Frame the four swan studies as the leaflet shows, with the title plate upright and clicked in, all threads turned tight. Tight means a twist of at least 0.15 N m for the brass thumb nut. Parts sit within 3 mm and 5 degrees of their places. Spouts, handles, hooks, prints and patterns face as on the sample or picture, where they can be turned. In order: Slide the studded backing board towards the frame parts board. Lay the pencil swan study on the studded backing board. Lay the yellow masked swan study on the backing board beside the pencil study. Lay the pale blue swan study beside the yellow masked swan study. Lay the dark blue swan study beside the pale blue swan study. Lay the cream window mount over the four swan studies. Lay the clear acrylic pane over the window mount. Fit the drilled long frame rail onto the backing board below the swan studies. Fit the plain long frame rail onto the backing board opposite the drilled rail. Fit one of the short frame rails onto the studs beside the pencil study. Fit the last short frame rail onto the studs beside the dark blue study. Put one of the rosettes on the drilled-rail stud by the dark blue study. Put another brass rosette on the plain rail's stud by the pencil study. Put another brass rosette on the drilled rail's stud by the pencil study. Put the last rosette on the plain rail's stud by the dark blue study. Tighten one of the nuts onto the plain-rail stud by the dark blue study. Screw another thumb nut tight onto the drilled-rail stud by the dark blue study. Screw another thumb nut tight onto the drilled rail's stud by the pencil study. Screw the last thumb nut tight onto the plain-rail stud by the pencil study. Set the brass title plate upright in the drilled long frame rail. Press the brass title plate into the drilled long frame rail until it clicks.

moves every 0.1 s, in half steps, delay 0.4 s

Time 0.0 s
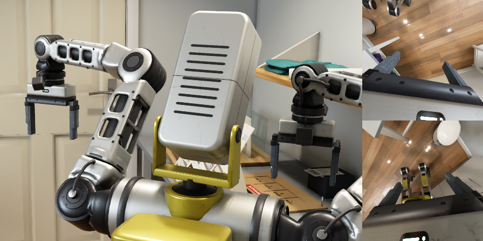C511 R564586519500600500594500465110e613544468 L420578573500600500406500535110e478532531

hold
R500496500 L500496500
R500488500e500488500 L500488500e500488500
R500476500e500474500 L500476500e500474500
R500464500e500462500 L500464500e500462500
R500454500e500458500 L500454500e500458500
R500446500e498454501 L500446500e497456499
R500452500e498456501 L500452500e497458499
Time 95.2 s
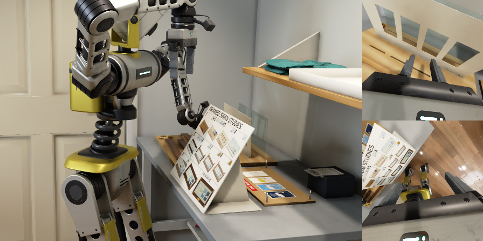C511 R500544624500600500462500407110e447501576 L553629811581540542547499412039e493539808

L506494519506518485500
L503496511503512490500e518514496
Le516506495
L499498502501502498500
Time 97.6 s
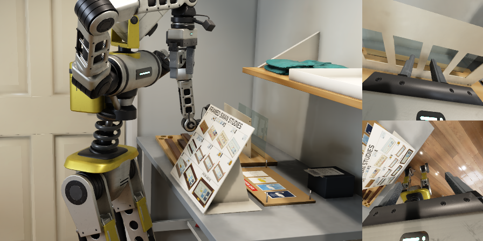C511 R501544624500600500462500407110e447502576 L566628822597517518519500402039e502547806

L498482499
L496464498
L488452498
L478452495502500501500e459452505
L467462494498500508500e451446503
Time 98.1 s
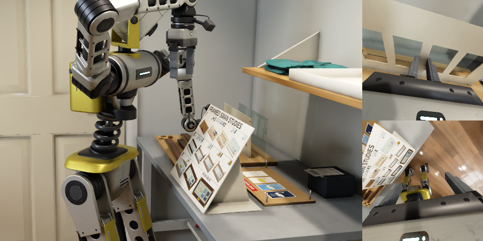C511 R501544624500600500462500407110e447502576 L566628822597517518519500402019e502547806

L465472493492498516500e455444499
L476486494487498525500
L488498496486498531500
L493504496485496533500
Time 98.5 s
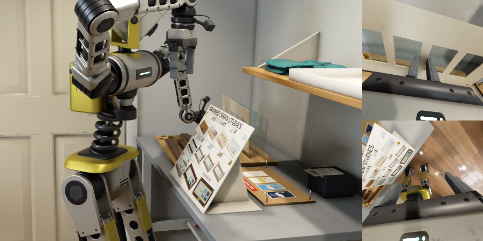C511 R501544624500600500462500407110e447502576 L562618821596519519519501402019e495539807

L492502498485496533500
L491502495485498533500
L492502494484498535500
L492502494484498535500
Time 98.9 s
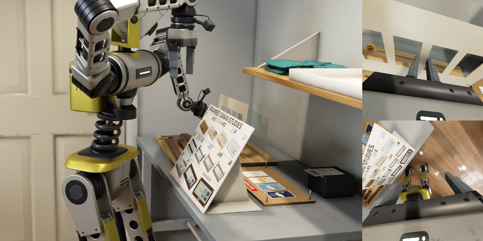C511 R501544624500600500462500407110e448501576 L558616820590539518521495402019e487527806

L493502492483498532500
L492502494485498528500
L492500494487498525500e445520510
L491500495489498526500e424548519
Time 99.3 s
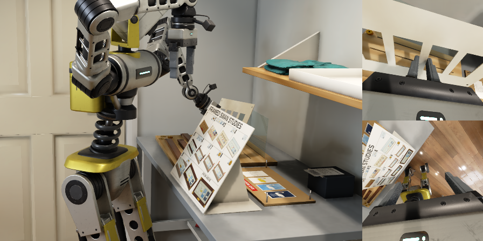C511 R501544624500600500462500407110e448501576 L556616819577562514526490404019e484518803

L489500494487500529500e441552518
L488500489483500532500e476538512
L489500483481500533500e501520507
L489500483482500534500e517514507
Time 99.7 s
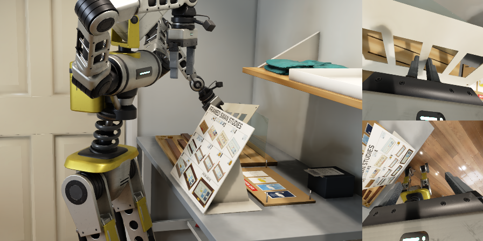C511 R501544624500600500462500407110e447501576 L555616817562578507530485406019e477517803

L489500483483502532500e526512507
L490500481481502531500
L489498478481502533500
L490498477481502533500
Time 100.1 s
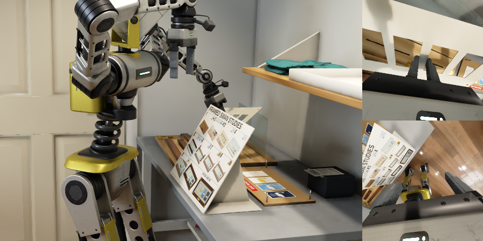C511 R501544624500600500462500407110e447502576 L552616815542591497534481408019e470525805

L491498475481504531500
L489498474481504531500
L489496469481504531500
L490496463481504531500
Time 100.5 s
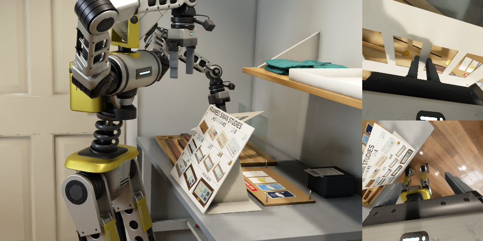C511 R501544624500600500462500407110e447501576 L550616810519597483538477410019e476528807

L491498457481504533500
L493498453483506532500
L495500445485506528500
L498500444487506525500
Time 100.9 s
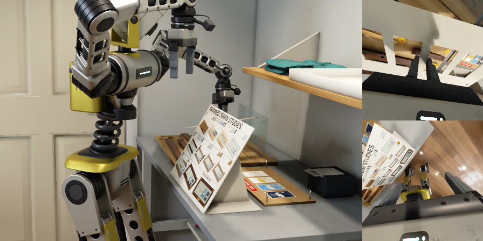C511 R501544624500600500462500407110e447501576 L548615804496595469541473413019e485531807

L499500454490506519500
L499502468493504512500
L499500484
hold
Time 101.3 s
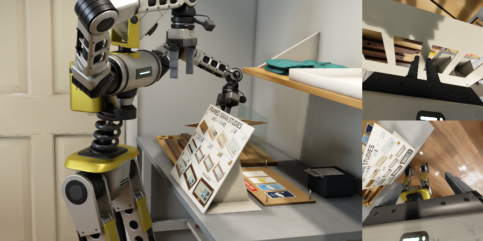C511 R501544624500600500462500407110e447501576 L547615793474587459544472414019e495537807

L500500500
hold
L501502494
L503508477
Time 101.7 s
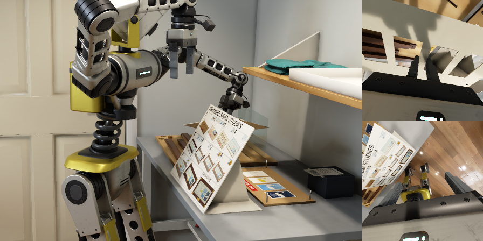C511 R501544624500600500462500407110e447501576 L546615788466583456544472414019e499540806

L510516455503502499500
L516524431505504498500
L519530413506504497500
L521530405506504497500
L524526402506504497500
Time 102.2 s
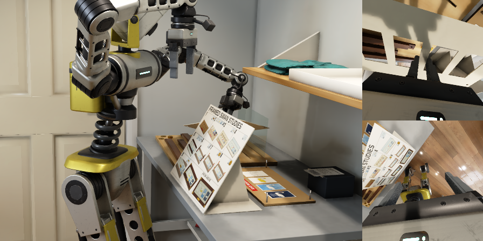C511 R500544624500600500462500407110e447501576 L547616785466583456544472414019e499540806

L524522402507504495500
L526518403507504495500
L529514402508504493500
L531512403510506494500
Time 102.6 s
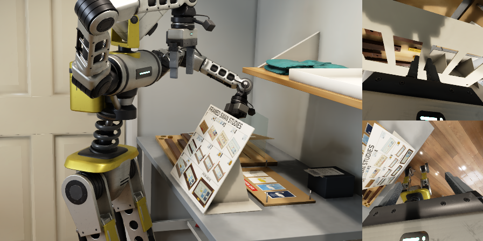C511 R501544624500600500462500407110e447501576 L550622768467586461541476412019e505545805

L532510404510506494500
L534508405513506493500e566542442
L539508405514506491500
L542510407514506491500
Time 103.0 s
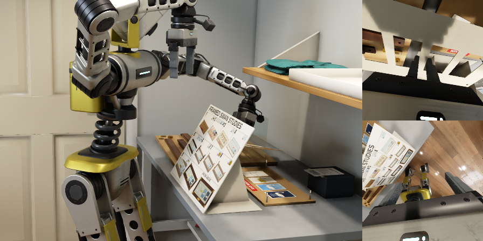C511 R500544624500600500462500407110e447501576 L556626747469589467537480409019e515555800

L544518412515508492500
L546522416516508490500
L544526424514508491500
L540528437511506492500
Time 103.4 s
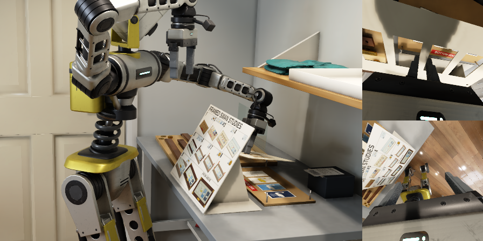C511 R501544624500600500462500407110e447502576 L564628726472593478531487406019e528565788

L529526457508504493500
L518518474505504494500
L508508489
hold
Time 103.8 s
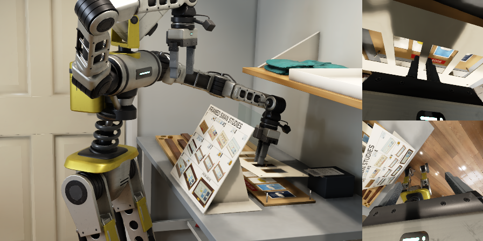C511 R501544624500600500462500407110e447501576 L574633708476597490525496403019e541571768

hold
hold
hold
L500500500
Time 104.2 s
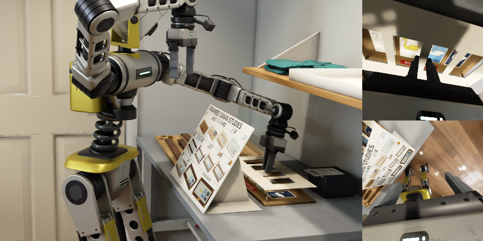C511 R501544624500600500462500407110e447501576 L578637701480598495522500403019e544573759

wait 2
L500510500
L498518499
L498520499
L500516500
L500522500
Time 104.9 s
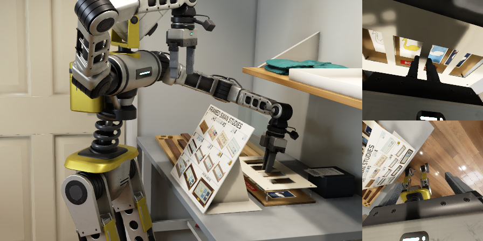C511 R501544624500600500462500407110e447502576 L578637701480598495522500403019e544573759

L500530500
L500530500
L500524500
L502514501
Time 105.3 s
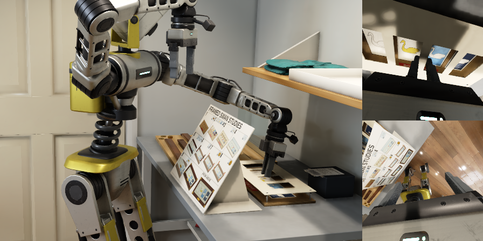C511 R501544624500600500462500407110e447502576 L578641701480598495522500403019e544575758

hold
hold
L500500500499500502511
hold
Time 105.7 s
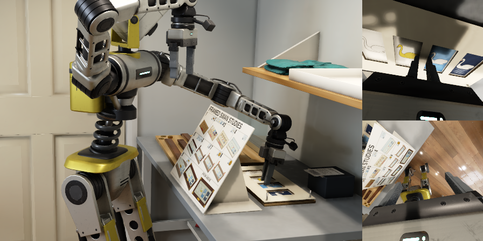C511 R501544624500600500462500407110e447502576 L578647701480598495522500403019e543577757

hold
hold
L500496500
L501480503
L501464507
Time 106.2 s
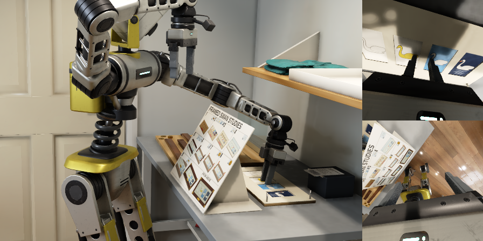C511 R501544624500600500462500407110e447502576 L578647701479598495523499403030e543577757

L491460527501502498500
L476466551502506496500
L464472574502510496500
L457476586502512496503
L455476589502512496500
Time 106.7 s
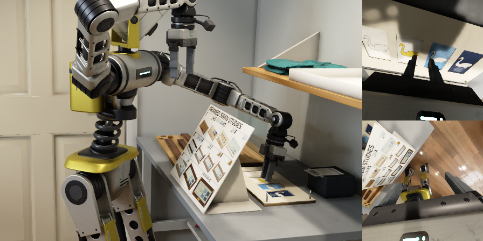C511 R501544624500600500462500407110e447502576 L578643702479598495523499403030e543576758

L455476589504512497504
L456478588504512497500
L454478587502512496505
L452480588501514498500
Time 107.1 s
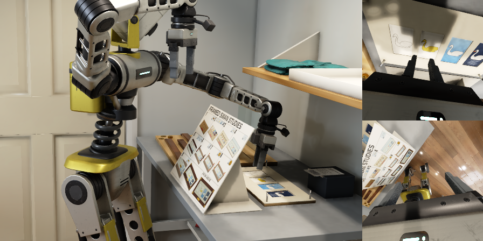C511 R501544624500600500462500407110e448502576 L571637716482598497516500401033e538571774

L453482590502514496500
L453484590502514496500
L452484588502516496500
L448486586504516497500
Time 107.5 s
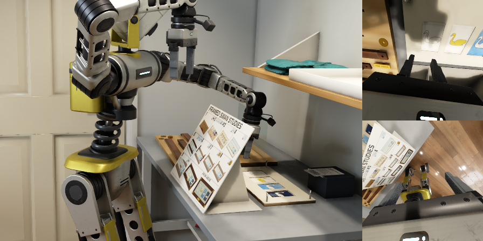C511 R501544624500600500462500407110e447502576 L561632735485599500507501400042e526562791

L448488586504516497500
L446492585502518496500e415440523
L444494586502520496500
L444498586502520496500
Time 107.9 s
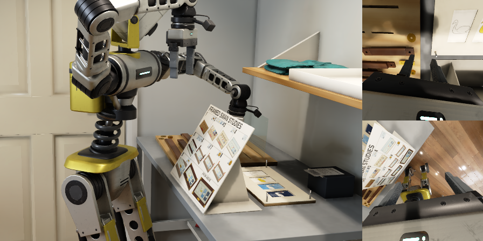C511 R501544624500600500462500407110e447502576 L551628755488599503496502400042e510550803

L440502584502520496500
L438506578502520496500
L438508578502522496500e433458490
L442512571502520496500e440468489
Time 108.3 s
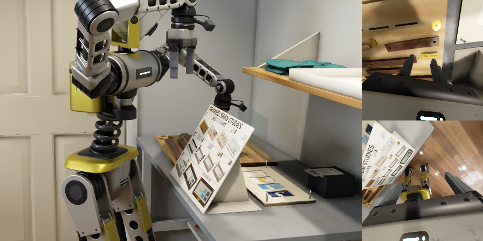C511 R501544624500600500462500407110e447502576 L539626773492600506483504402042e492537808

L450512562501518498500e454476489
L460510547500514500500
L473508531500510500500
L485504515
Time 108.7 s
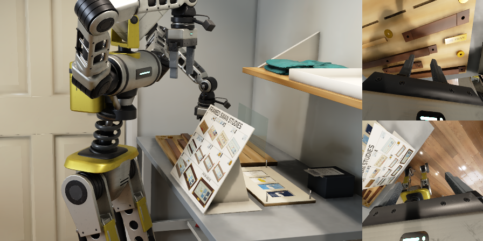C511 R501544624500600500462500407110e447501576 L526627791496600508468506406042e477526806

hold
hold
hold
B499500498
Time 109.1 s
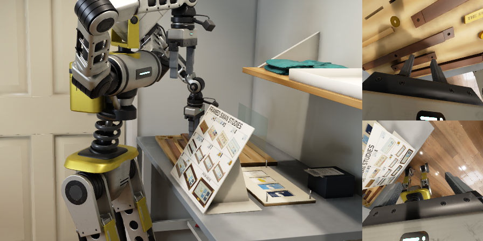C511 R500544624500600500462500407110e447502576 L517629801498600508458506410042e469522804

B498500491
B496500481
B493500471
R498500499 L501500498 B491500462
B489501453
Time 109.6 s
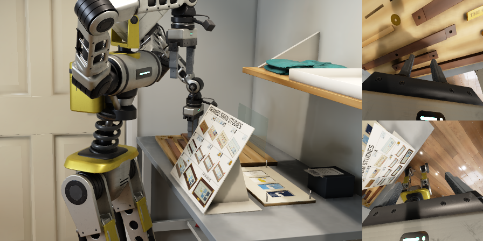C511 R500544624500600500462500408110e447502576 L516629802498600508457507410042e469522804

L503500499 B488501445
B486501438
B484501432
R498500499 B483501427
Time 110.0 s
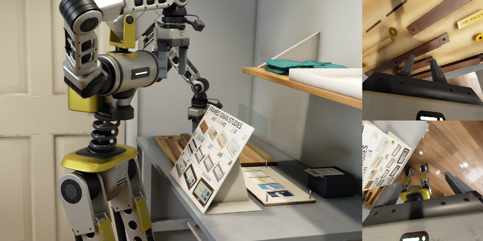C511 R492544620500600500455500411110e436502577 L523629796499600508450507413042e476522803

L500500500 B483501423
B482501421
B481501420
B481501420
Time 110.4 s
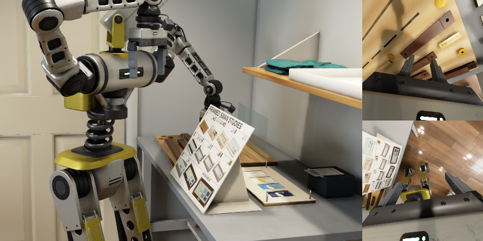C511 R474544616500600500439500421110e410502584 L537629783500600509435507424042e491522798

B482502421
B483502423
B484501427
B485501432
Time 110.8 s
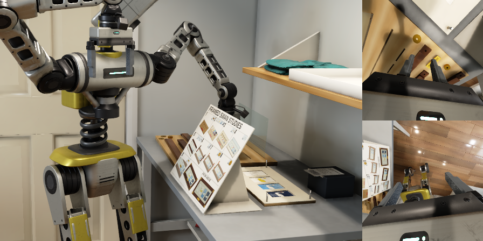C511 R449544615500600500422500437110e379502599 L549629762502600508419507442042e509522788

B486501439
B487501446
B489500453
B491500461
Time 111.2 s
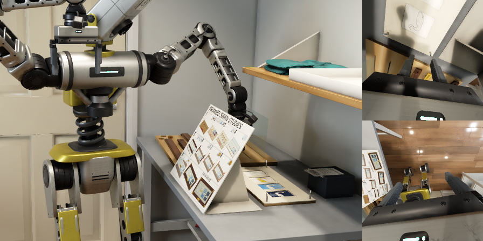C511 R425544620500600500410500457110e353502620 L557630740504600508408507462042e524522774

L498500501 B493500471
R502500499 B496500481
L502500504 B498500491
L501500502 B495500502
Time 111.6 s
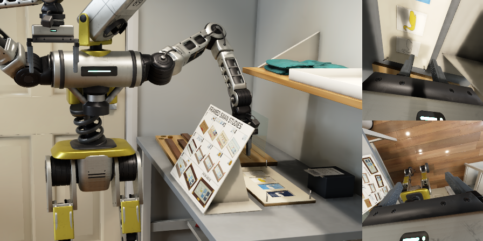C511 R408544627500600500404500473110e338502639 L559629723505600507403507478042e532522762

R502500499 B485500515
B472499528
L501500506 B459499540
R500498504 B448498549
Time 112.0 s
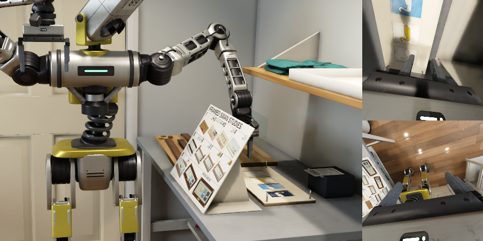C511 R403544630500600500402500479110e334502647 L559629717506600506401507484042e534522757

L499500503 B441497556
L499500503 B439496559
B439497559
B442497556
